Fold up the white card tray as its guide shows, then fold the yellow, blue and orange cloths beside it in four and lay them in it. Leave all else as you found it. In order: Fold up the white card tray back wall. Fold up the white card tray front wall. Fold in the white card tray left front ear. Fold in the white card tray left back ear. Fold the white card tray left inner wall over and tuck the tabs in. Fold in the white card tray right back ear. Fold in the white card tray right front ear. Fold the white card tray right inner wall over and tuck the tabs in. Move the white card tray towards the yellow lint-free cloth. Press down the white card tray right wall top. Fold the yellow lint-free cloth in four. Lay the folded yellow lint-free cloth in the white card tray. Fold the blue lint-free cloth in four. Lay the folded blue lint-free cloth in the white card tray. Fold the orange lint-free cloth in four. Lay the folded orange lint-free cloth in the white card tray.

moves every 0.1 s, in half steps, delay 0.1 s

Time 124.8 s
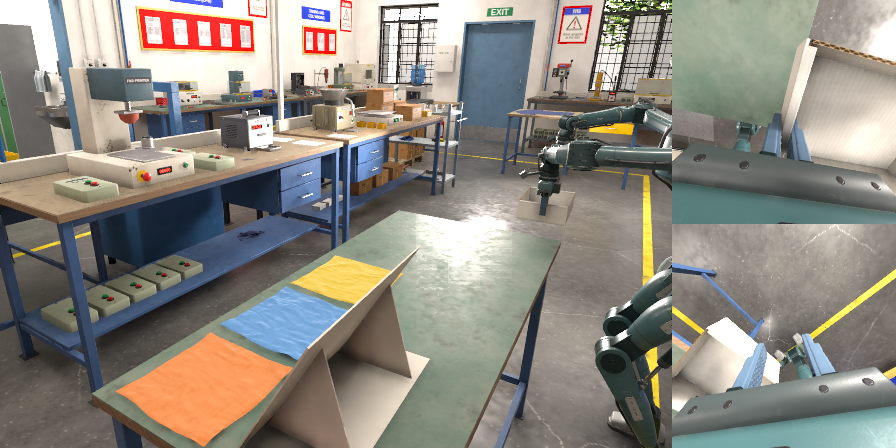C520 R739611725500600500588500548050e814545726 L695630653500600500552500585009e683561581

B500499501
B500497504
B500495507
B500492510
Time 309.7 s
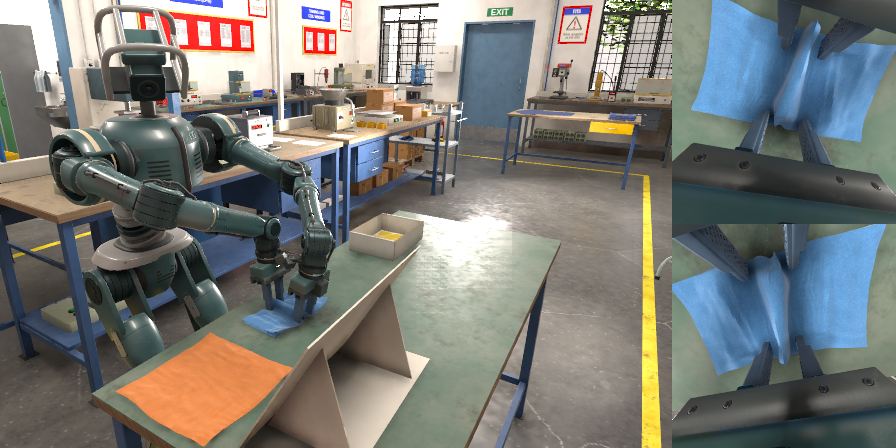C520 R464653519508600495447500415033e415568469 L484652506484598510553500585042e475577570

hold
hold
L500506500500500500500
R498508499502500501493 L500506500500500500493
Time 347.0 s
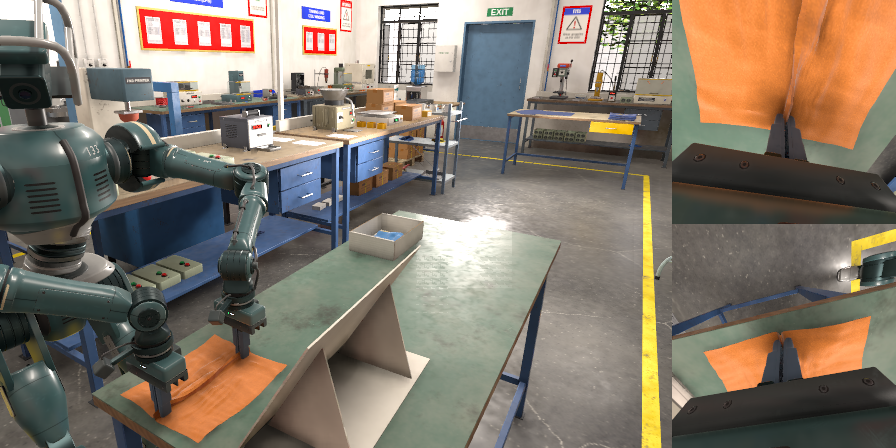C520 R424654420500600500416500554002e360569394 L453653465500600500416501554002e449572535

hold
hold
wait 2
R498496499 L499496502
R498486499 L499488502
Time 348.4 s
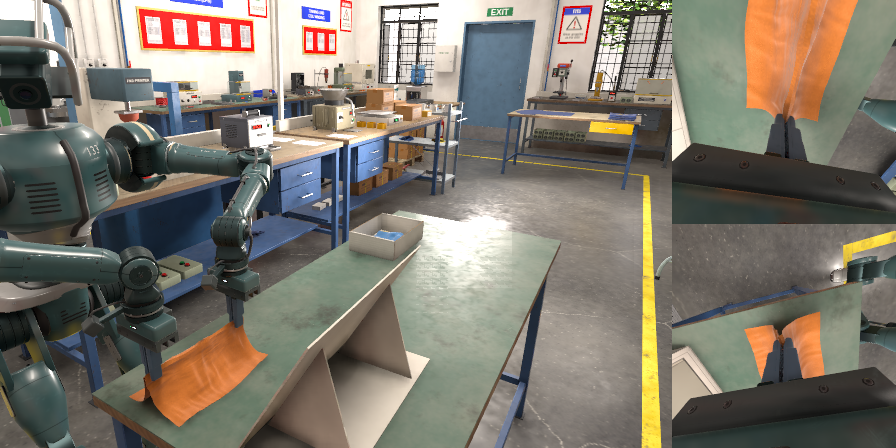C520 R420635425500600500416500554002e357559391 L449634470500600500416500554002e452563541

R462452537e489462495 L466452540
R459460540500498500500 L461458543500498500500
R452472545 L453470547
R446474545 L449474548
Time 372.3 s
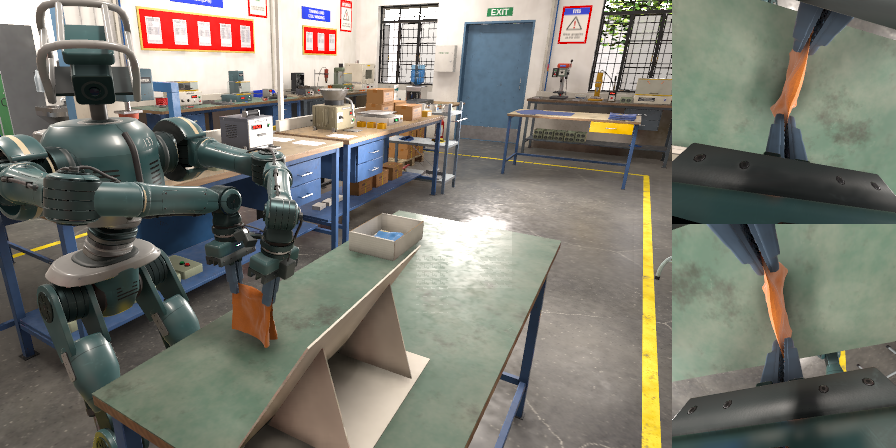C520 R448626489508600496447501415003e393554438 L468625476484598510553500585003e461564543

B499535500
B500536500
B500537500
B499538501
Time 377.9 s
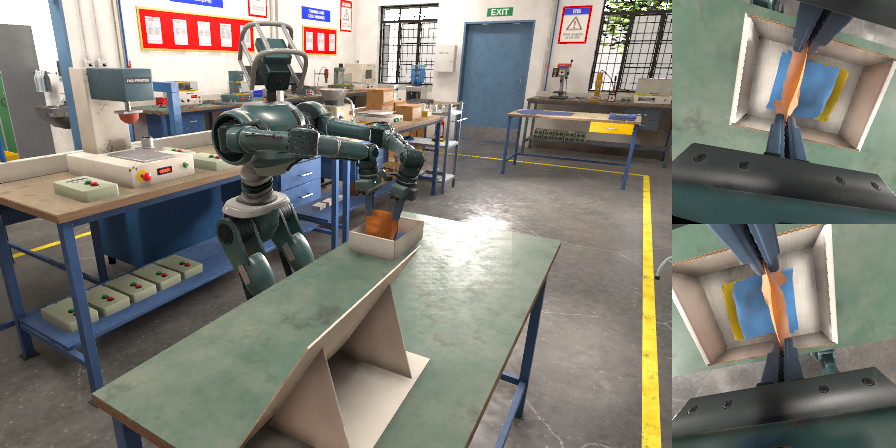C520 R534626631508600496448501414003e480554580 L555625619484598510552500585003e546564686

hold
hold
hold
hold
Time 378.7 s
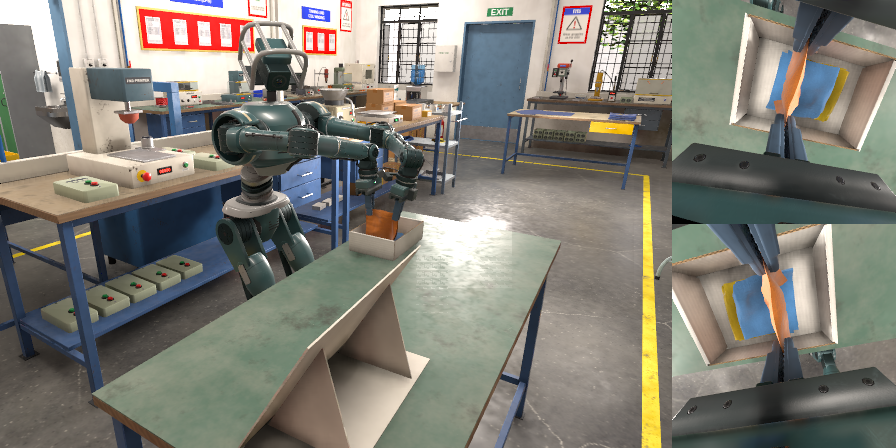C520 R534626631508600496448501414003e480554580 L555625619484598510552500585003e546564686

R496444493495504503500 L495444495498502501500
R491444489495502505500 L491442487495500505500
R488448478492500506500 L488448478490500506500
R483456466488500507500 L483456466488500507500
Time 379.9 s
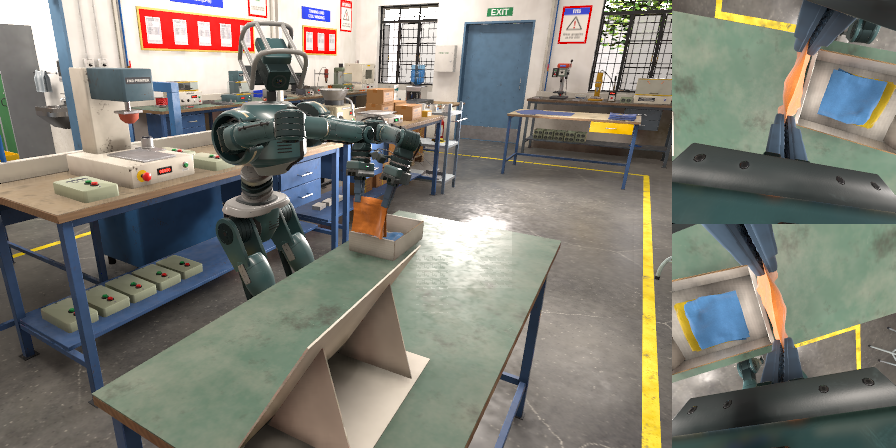C520 R522609609494597474447475419003e471541573 L542608596471595489550524583003e539559674

R486544475 L486544477
R494548490500500500500 L494548492500500500500
R504548507505500497500 L504548507507502498500
R513542520510500493500 L512542518510502494500
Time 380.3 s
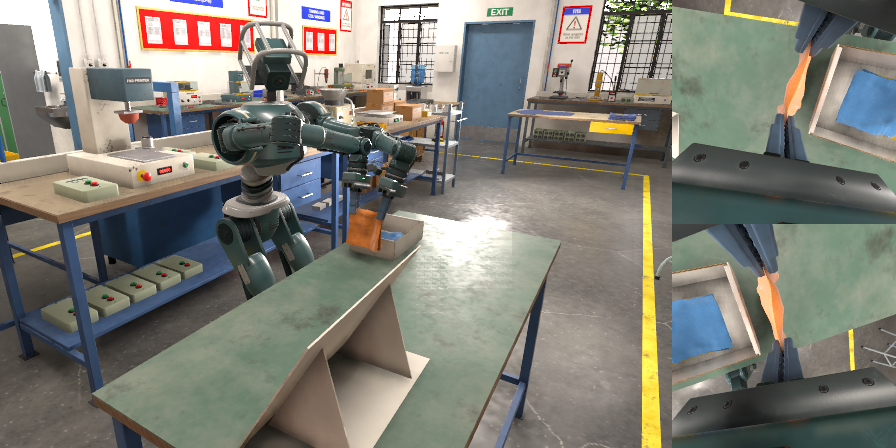C520 R518618604492596472448472419003e469545570 L539617591470594486549528583003e535564671

R522532533513500491500 L520532533513502491500
R527524543515500492500 L529524546515502492500
R531514552515498492500 L531514551515502492500
R531506552515498490500 L533508553515502492500e524490526
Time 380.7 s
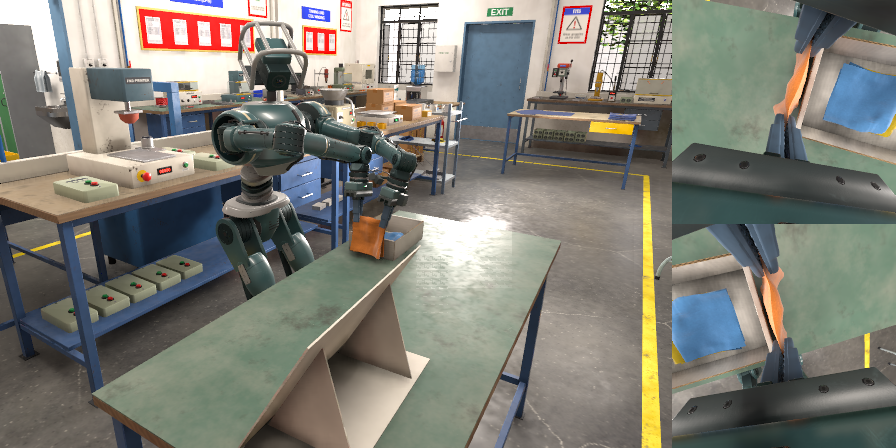C520 R523625610498598480447482417003e471551571 L543624597475597495551518584003e535567671

R529502550515500490500 L530502548515502492500
R527500543515500492500 L527498545515500492500
R523502538512500493500 L523500538512500493500
R518502532510498493500 L520502533510502494500
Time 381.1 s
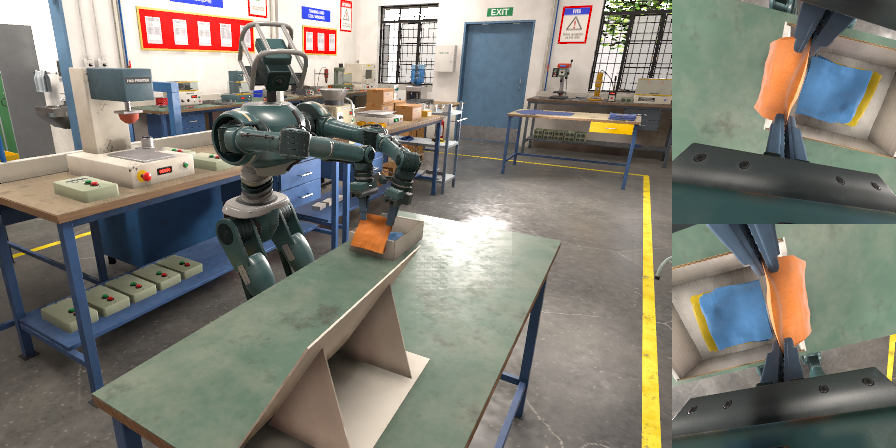C520 R529626620504599491446494416003e475554574 L549625607481598505553506585003e540565676

R511500520 L511502520
R505500505502500499500 L505500505502500499500
R500500500
hold
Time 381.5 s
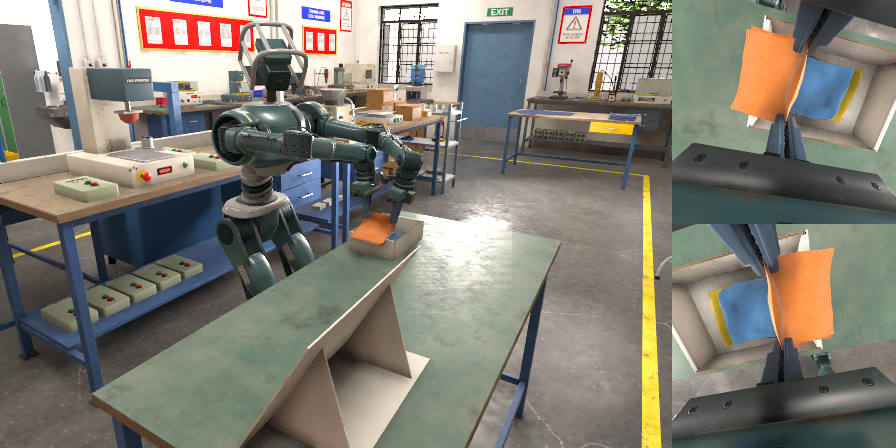C520 R532626625507600495447500415003e476555575 L552625612483598510553501585003e541565678

hold
hold
R506510508 L504508509
R512518518 L510518517
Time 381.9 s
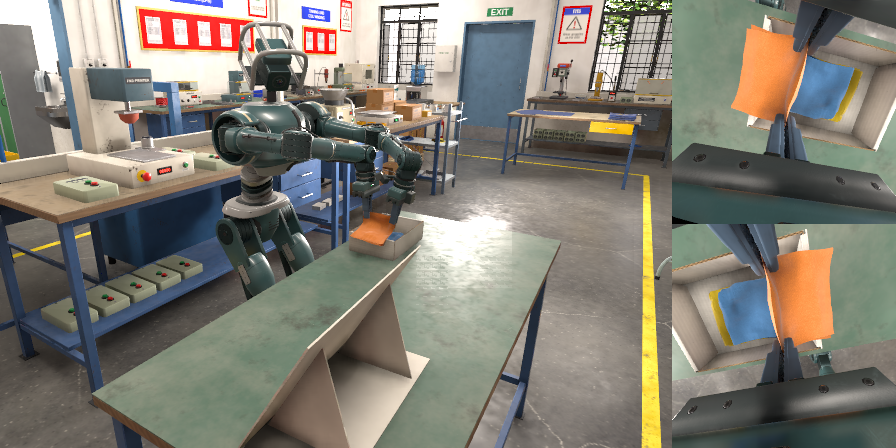C520 R532626625507600496446500416003e476555575 L552625612484598510553500585003e541565678

R514524525e522508525 L516524525
R516524525 L518526526
R515526527498500499500 L515526527498500499500
R515528527498500501500 L515528527496500501500
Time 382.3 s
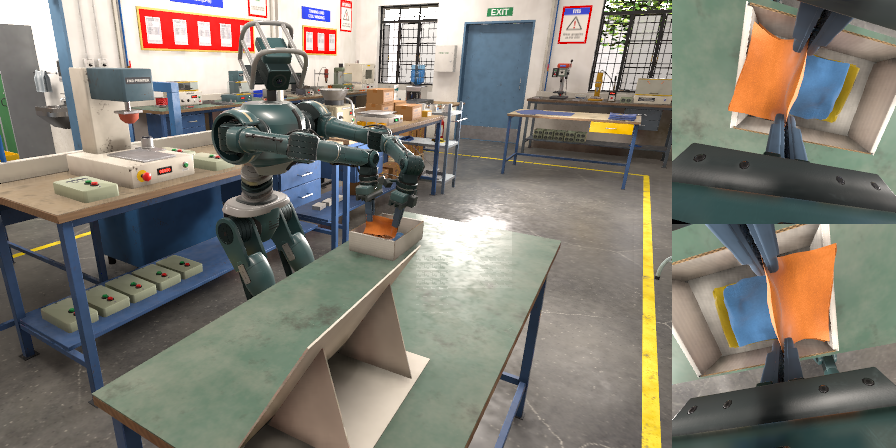C520 R535632630507600495446500416003e480557579 L555631617484598510553500585003e544566682

R517528528495500503500 L518526526495500503500
R518528526 L518526526497500503500
R514526525495500503500 L516524523495500503500
R512524522493500504500 L512524522493498504500
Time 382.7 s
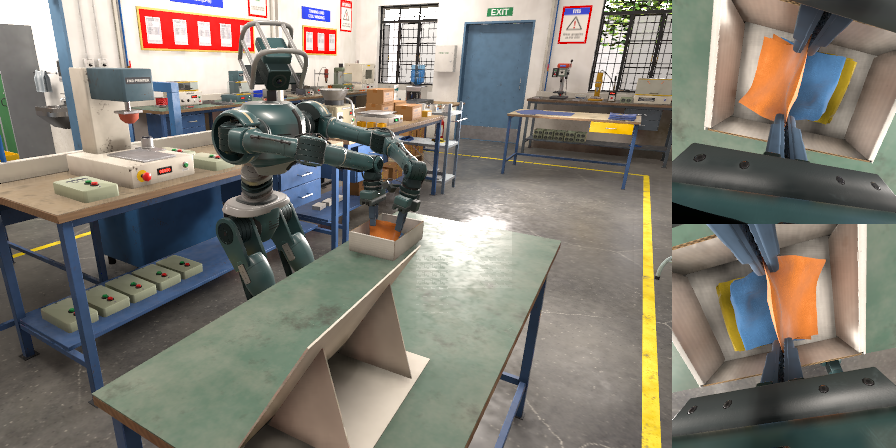C520 R538638635505600492446496416003e485561587 L559636623482598507553504585003e547570689

R511524520490500506500 L511522520490498506500
R510524517490500506500 L512518518488498507500
R509522513490502506500 L509516513490500506500
R507520510490502506500 L506516510492500506500
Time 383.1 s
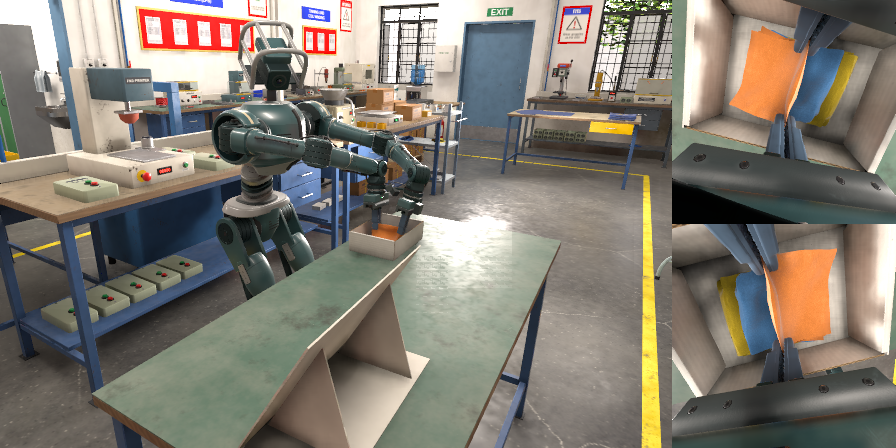C520 R541643640501599485447488416003e489564595 L561641627478597499552512585003e550573696

R504514507493500504500 L504512507493498504500
R503508505 L503508505
R501504502498500501500 L501504502498500501500
hold
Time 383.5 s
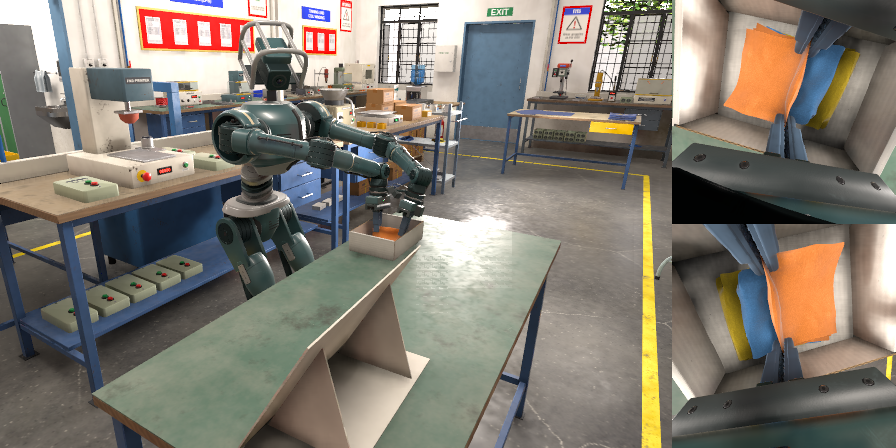C520 R542645641499598481447483417003e492566601 L562643628475597495551517584003e551575700

hold
hold
R501498502500500500515 L501500502500500500510
R503498505500500500521 L503500505500500500517
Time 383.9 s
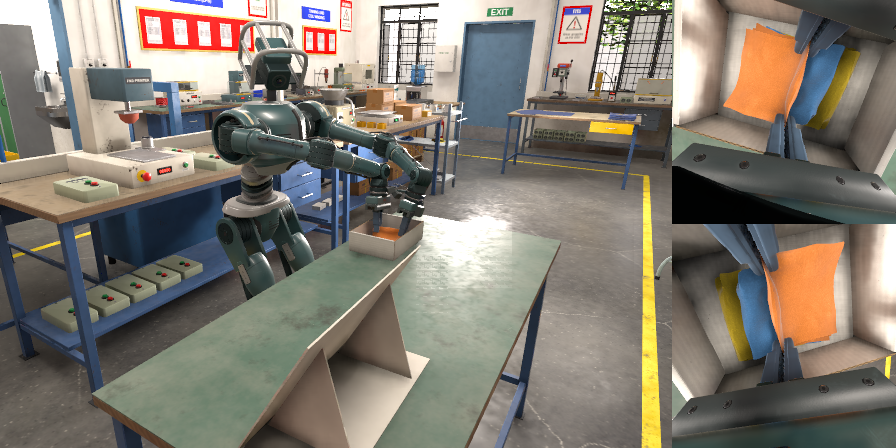C520 R542646641498598480447482417005e492566602 L562643628475597495551517584003e551576700

R504498507 L505498505
R506498508 L504496507
R504492507502500499500 L504492507502500499500
R504486507505500497500 L504486507505500497500e504482499
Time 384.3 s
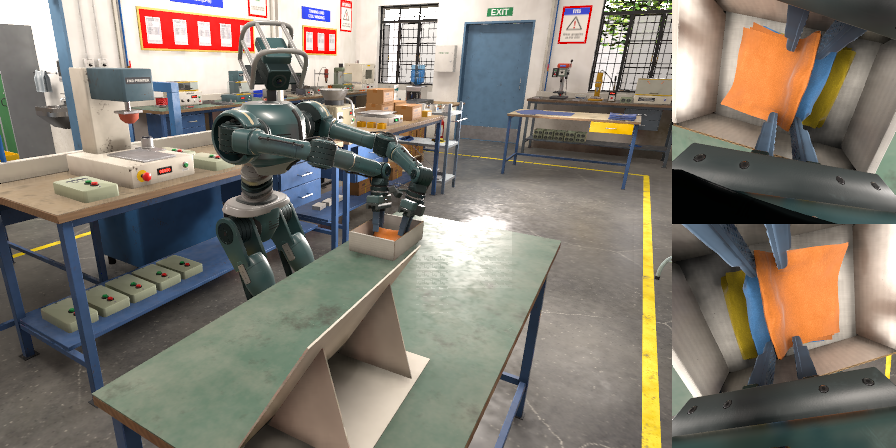C520 R543645643498598481447483417024e492566604 L563643630475597495551517584020e551575701

R505480505507500496500 L504480507507502496500
R505474505510500494500 L504474507510502494500
R504464507512498493500 L504468507512502493500
R502456507512498493503 L505462505512502493504
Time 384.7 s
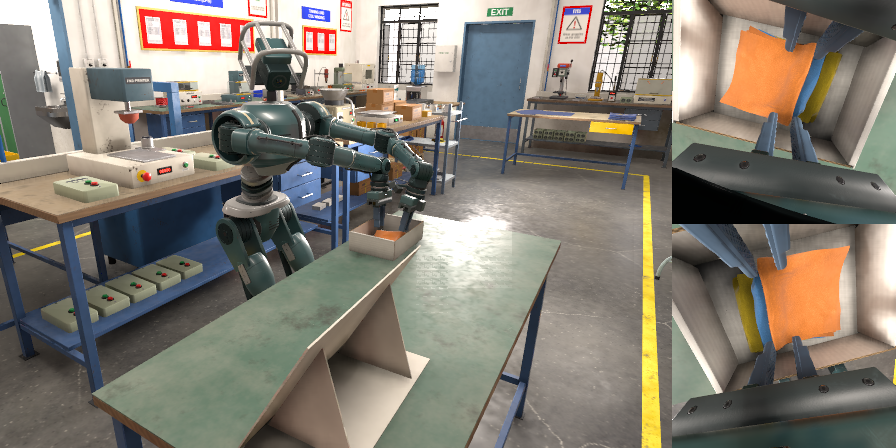C520 R544640644502599487446490416024e492564601 L564638631478598501553511584020e552572700

R499450502512500493500 L502454501512502493500
R499446498510500493515 L499450498510500493518
R496444493 L494448492507500496500
R493446490502500499524 L493446490502500499527
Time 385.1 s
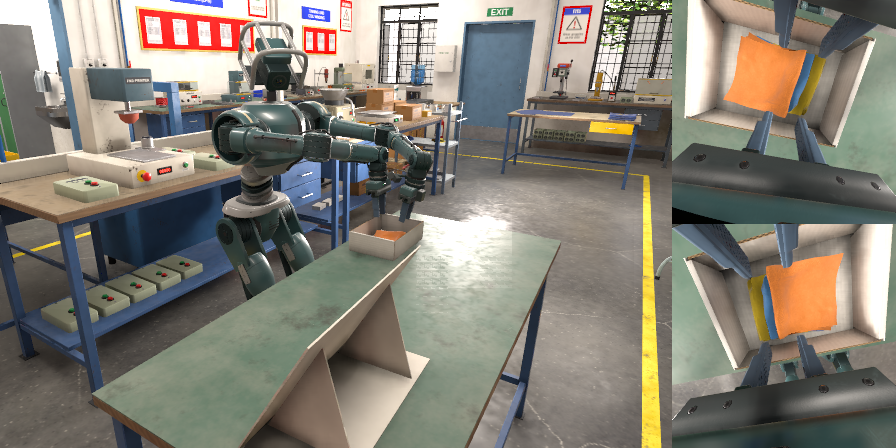C520 R543629644507600495447499415041e489559594 L564628631484598509553501585037e552566697

R492450485 L491450487
R492458485 L491458487
R494476490 L494476490
hold
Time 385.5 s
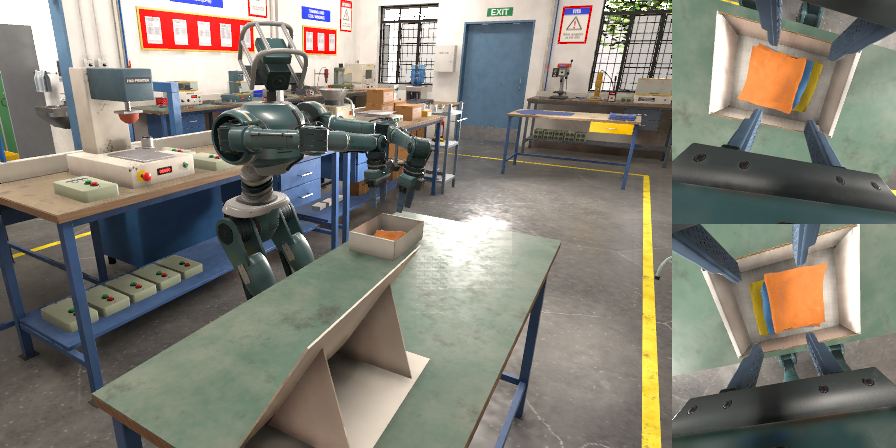C520 R542619641508600495446500416060e487553590 L562618628484598510553500585060e551561695

R500500500
hold
hold
hold
R475484487500502500515 L509482519501498498515e510484524
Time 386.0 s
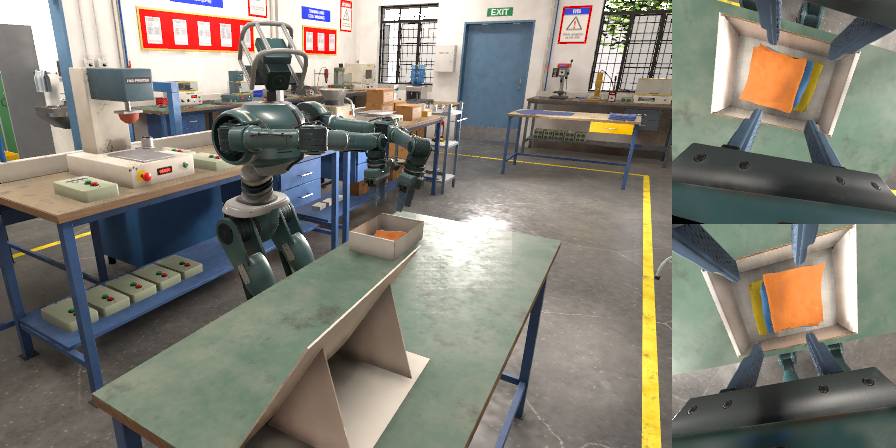C520 R542619641507600495446500416060e486553590 L562618628484598510553500585060e551561695

R447466473501504502530 L517466542499496496530e517472544
R435458467501506502500 L518456555497492495500
R433460464501508502523 L513460558497490495525
R429462457503512503500 L509460565500488494500
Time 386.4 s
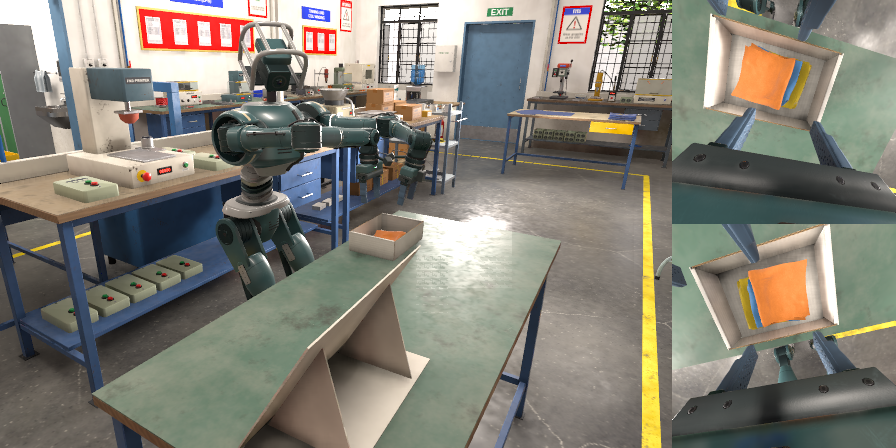C520 R533613637507600496444500417083e481549582 L565612636486599508551500586081e554556703

R424460451503514505512e442474442 L501460571500484494513
R422462447502516507500e433472442 L493460575498482491500
R422462445504518507506 L490460580496480491507
R420462444505520505500 L488462580498480491500
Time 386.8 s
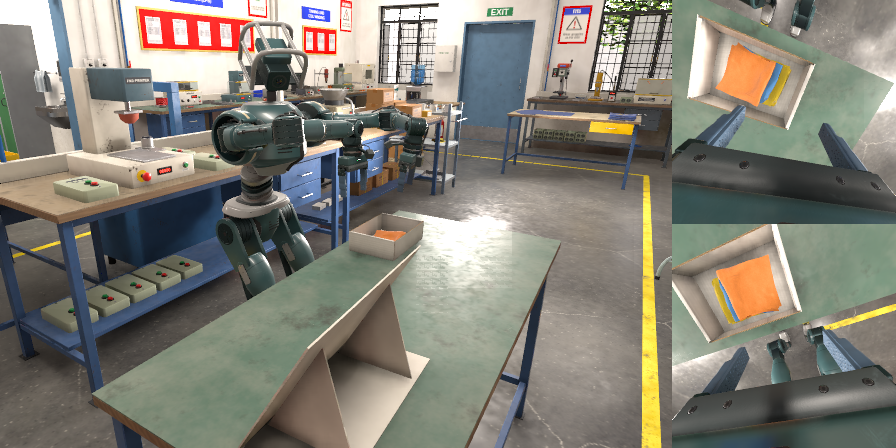C520 R517605627504600497436500423104e468544570 L565604650491599505541499591103e557552721

R424464447503518505500 L487464573498482493500
R452478465503510505500 L491476547499488496500
hold
hold
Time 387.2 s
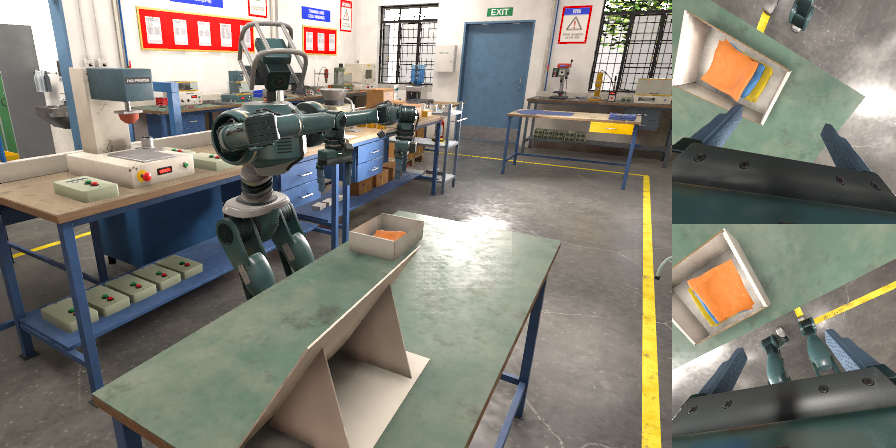C520 R503598617501600500428501431110e453542560 L563596665496600502529499596110e556549737

hold
hold
hold
R500500500
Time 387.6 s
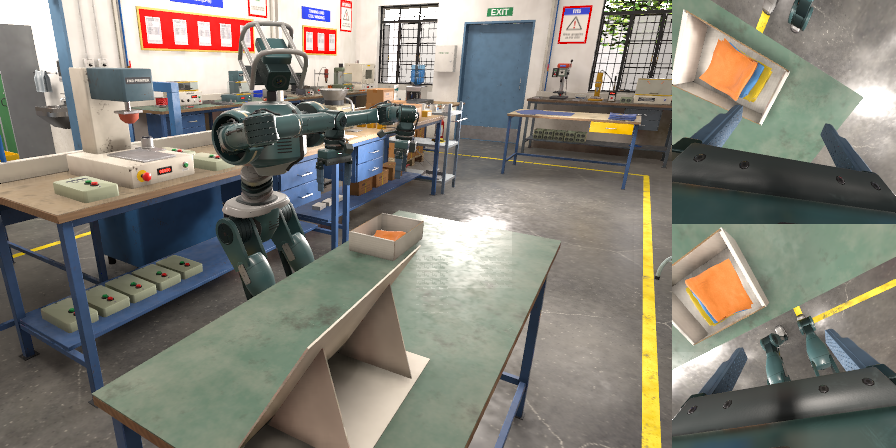C520 R503598617500600500428500431110e453542560 L563596665496600503528499596110e556549737

hold
hold
hold
hold
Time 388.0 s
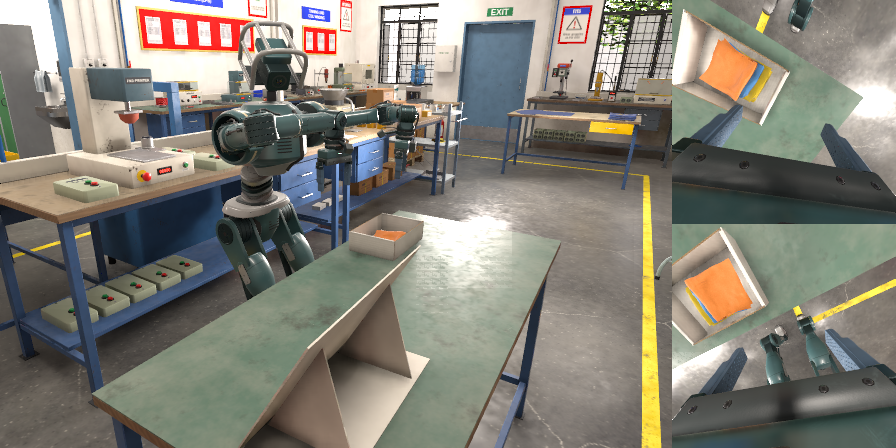C520 R503598617500600500428500431110e453542560 L563597665496600503528499596110e556549737

hold
hold
hold
hold
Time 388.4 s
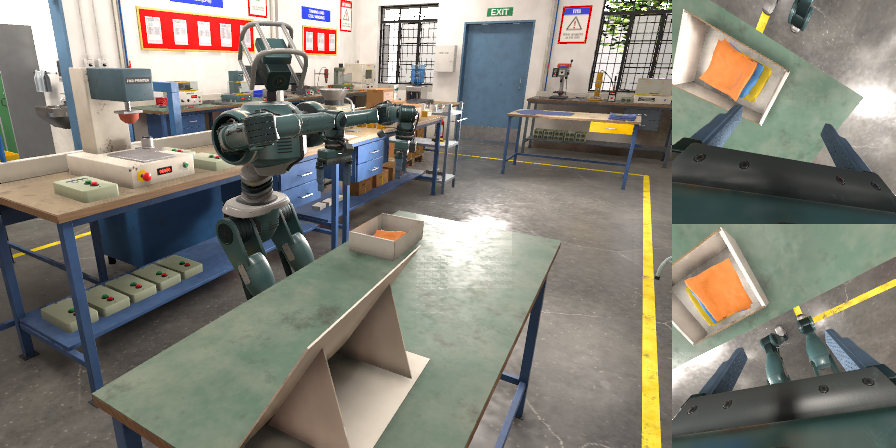C520 R503598617500600500428500431110e453542560 L563597665496600503528499596110e556549737

done
